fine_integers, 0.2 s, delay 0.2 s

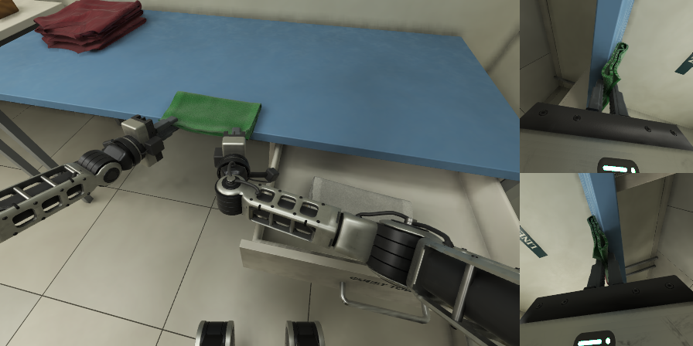R 562 60 810, 98 4 -17, -17 4 -98, 8. L 602 232 811, 87 -47 -17, 17 -4 98, 12. Base. Head 0 52. Camera 115 0 1221, 62 0 -79, 0 -100 0
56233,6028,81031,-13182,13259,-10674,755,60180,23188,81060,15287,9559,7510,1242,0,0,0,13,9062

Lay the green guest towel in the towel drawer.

56198,6054,81288,-13306,13440,-10523,554,60081,23229,81352,15412,9740,7425,677,-1,-4,1,13,9062
